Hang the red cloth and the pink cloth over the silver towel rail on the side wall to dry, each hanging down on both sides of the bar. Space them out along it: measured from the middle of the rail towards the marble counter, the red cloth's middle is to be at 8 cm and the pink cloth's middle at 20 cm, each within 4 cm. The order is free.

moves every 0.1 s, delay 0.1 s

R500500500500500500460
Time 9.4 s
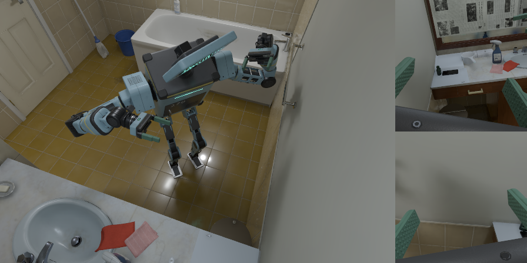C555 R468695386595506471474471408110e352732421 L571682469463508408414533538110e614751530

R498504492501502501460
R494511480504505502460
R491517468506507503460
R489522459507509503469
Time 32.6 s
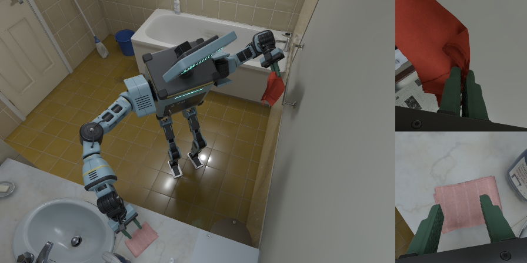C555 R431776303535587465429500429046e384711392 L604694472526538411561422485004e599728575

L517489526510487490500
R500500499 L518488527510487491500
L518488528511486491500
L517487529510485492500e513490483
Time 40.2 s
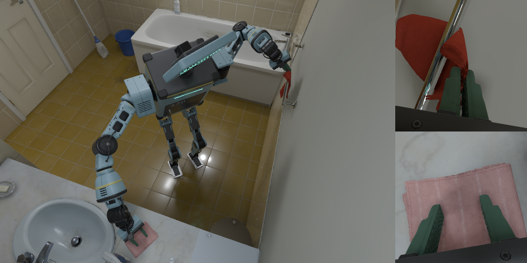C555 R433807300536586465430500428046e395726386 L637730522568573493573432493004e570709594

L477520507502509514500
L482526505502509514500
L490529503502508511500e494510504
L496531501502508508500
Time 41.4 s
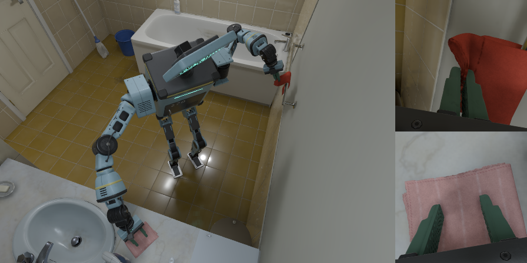C555 R433807300536586465430500428046e395726386 L630751524549586483581449473004e564716598

hold
hold
hold
hold
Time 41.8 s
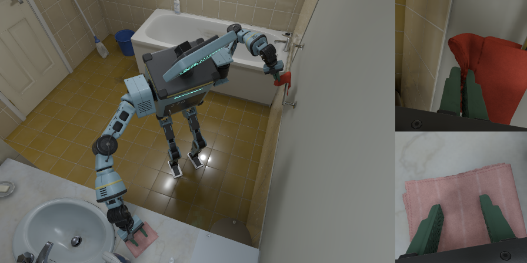C555 R433807300536586465430500428046e395726386 L630751524549586483581449473004e564716598

hold
hold
hold
hold
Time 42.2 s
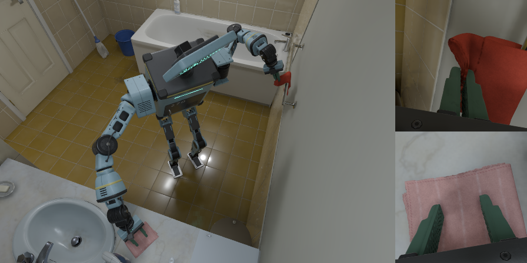C555 R433807300536586465430500428046e395726386 L630751524549586483581449473004e564716598

hold
hold
hold
hold
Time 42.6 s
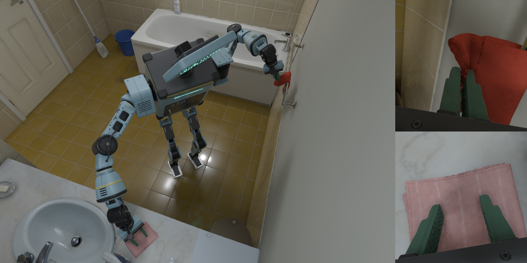C555 R433807300536586465430500428046e395726386 L630751524549586483581449473004e564716598

hold
hold
hold
hold
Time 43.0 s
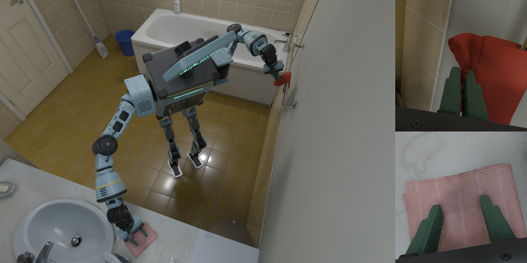C555 R433807300536586465430500428046e395726386 L630751524549586483581449473004e564716598

hold
hold
hold
hold
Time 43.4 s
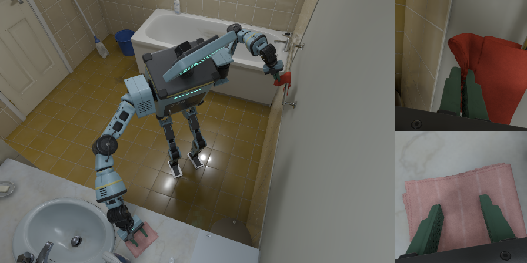C555 R433807300536586465430500428046e395726386 L630751524549586483581449473004e564716598

hold
hold
hold
hold
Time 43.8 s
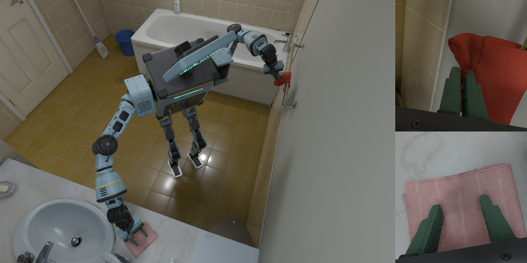C555 R433807300536586465430500428046e395726386 L630751524549586483581449473004e564716598

hold
hold
hold
hold
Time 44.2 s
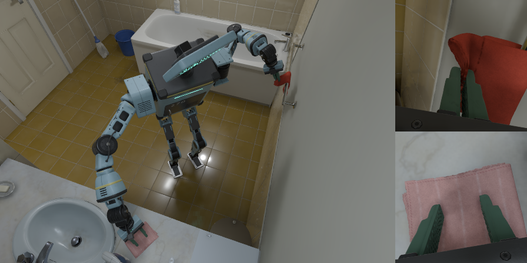C555 R433807300536586465430500428046e395726386 L630751524549586483581449473004e564716598

hold
hold
R500504501500500501488 L500500499500500500529
R500504501500500501490
R499504501501499501490
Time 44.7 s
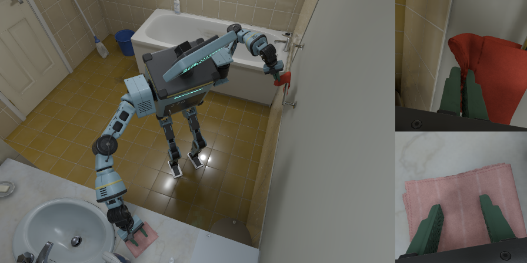C555 R433807300536586464430500429036e395726386 L630751524549586483581448473014e564716598

R499504500501499500490
R500504500501500500490
hold
hold
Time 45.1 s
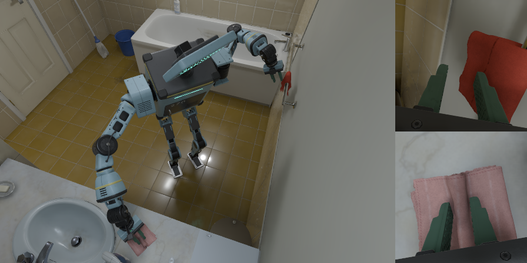C555 R433807300536586465430500428023e395726386 L630751524549586483581448473033e564716598

R500504501500500501490
hold
R499504501501500500497
hold
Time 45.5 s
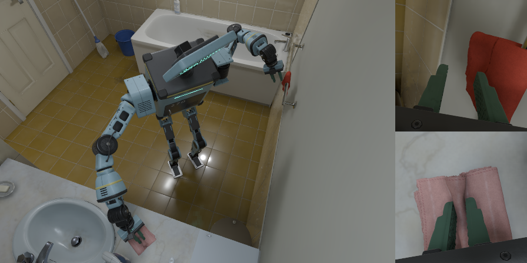C555 R433807300536586464430500428012e395726386 L630751524549586483581448473033e564716598

R499504501501500501494 L499498500
R499504502500500501494 L495491502
R500504501500499500495 L490482503e494501502
R499504501501499500495 L484472504e497511502
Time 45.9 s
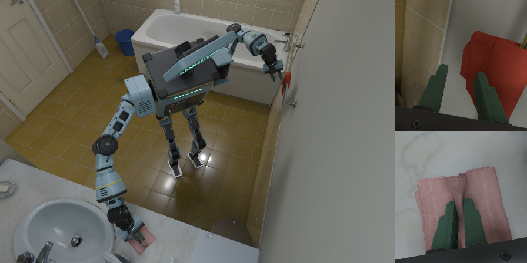C555 R433807300536586464430499428009e395726386 L629749525549586483581449473033e562716598

L480468503501501500533e504517500
L479476497503505503500e511506496
R500502501 L479486490506509506500e516493493
R500490501 L481494485508511508500
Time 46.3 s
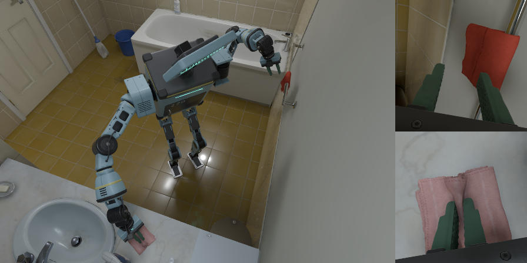C555 R433807300537586465431500428008e395726386 L621737525546587484581452467056e566718597

R499475501 L483499482509513510500
R500462500 L484502481509513510500
R501458501 L484504481509513510500
R503457502 L483504480509514510500e525481483
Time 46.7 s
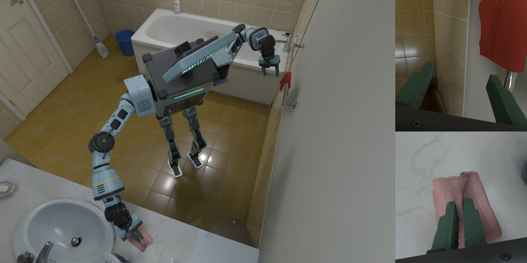C555 R433795300536586465431500428008e391716387 L613737517530595489579469447066e577712591

R508458506501500500500 L482503479508514511500e522480484
R518462515503499498500 L481503480507514511500e520480482
R529467524506499495500 L482503480506514511500e521484480
R536470528507498494500 L482502480505514511500e520484478
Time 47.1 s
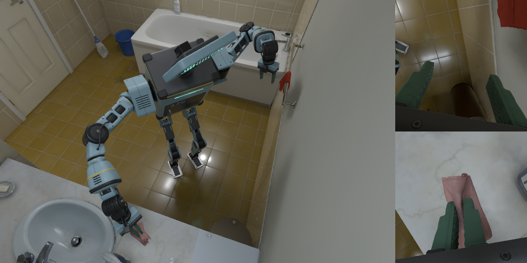C555 R439777305539586468431504427008e389706390 L605738508513599496568488428066e587703583

R539474530507498495500 L481502479505514512500e525492475
R539475530506498495500 L480503478504514512500e532508472
R539475530506498494500 L480503478503514513500e533516469
R539475531507497494500 L480503479503514513500e532520467
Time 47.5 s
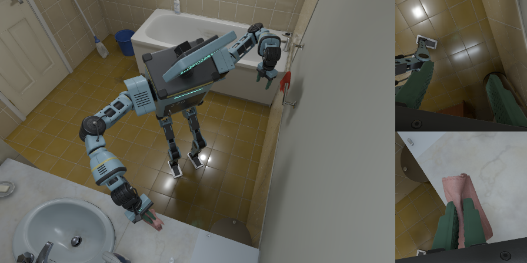C555 R456765318546586477434516427008e389698392 L596739499495600503552505415066e599704571

R538475531507497494500 L479503479502514513500
R539474530506498494500 L479503477500513514500
R539475530506498494500e507490501 L479503477499512515500
R539474531507498494500e509491500 L479503477498512515500
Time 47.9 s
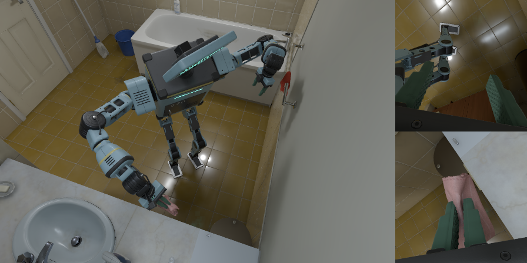C555 R473754331555583487439529426008e392692393 L587740490475597508531516406066e611715555

R538475530507498494500e511490500 L479504477497511515500
R538474530506498494500e512490500 L479504477495509515500
R539474530506497494500 L479504476492508515500
R539474531506497494500 L479504476491507515500
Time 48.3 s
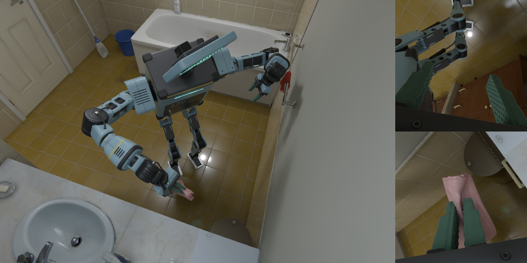C555 R490742344562579496444541428008e397688393 L578742479455589508512515402066e616725543

R538474530506498495500 L481505476490505515500
R537475529506498495500 L482506476488504514500
R536476528506498494500 L484505476486502512500
R531479524506498495500 L486505476484501511500
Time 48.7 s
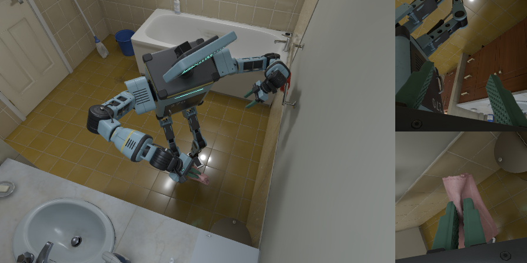C555 R507731357568573506450551430008e405683393 L569744469437578499502500400066e617729541

R524484519504498496500 L487506477483500510500
R513492510 L489506478483498508500
R504497504501500499500 L490506478482498506500
L491506479481498504500
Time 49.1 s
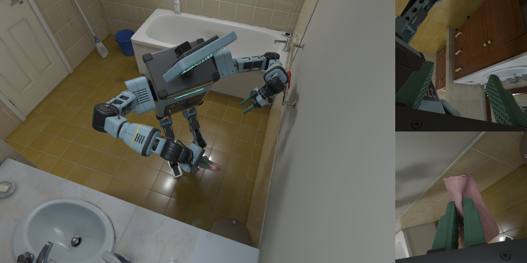C555 R516725364571570510454557432008e409681393 L564747459427565480505476403066e616727544

L492506479481497503500
L494506480481496502500
L494506481481496501500
L494505482481496500500
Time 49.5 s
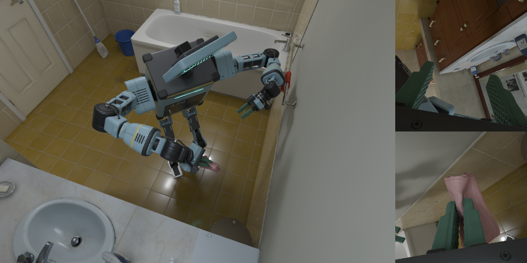C555 R516725364571570511454557432008e409681393 L560750450426553460510449414066e615724548

L495504482481496500500
L496504483482496499500
L496504483481496498500
L495503483481496498500
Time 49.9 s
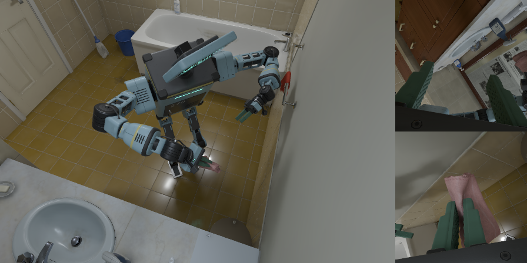C555 R516725364571570511454557432008e409681393 L558751442429540442514427433066e614724549

L495503483482496498500
L495503483482496498500
L494502483481496498500
L494501483481496498500
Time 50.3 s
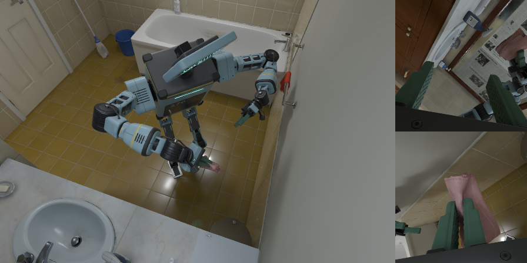C555 R516725364571570511454557432008e409681393 L555753434434523429515411457066e615732546

L494500482481496498500
L494500480481495498500
L493499478482495499500
L492498477482496499500
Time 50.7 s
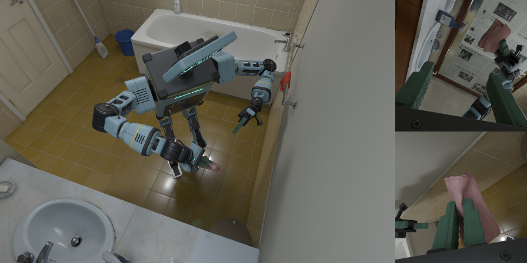C555 R516725364571570511454557432008e409681393 L553753426439503421515402485066e612752541

L491497476481496500500
L490496473481496501500
L488495469482496502500
L485492463482496503500
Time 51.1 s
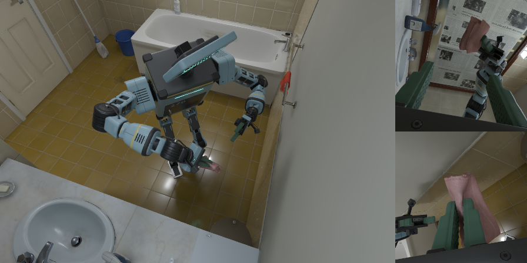C555 R516725364571570511454557432008e409681393 L548751415444479420515402514066e599778529

L482490458483497505500
L481490454487499507500
L481489454490500507500
L482490461493500506500
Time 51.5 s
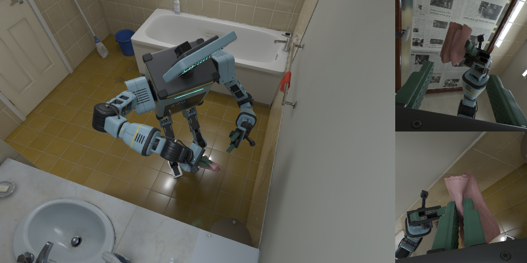C555 R516725364571570511454557432008e409681393 L541747396449457426523410537066e577794506

L485492470496501505500
L492495484499501503500
L498499495
hold
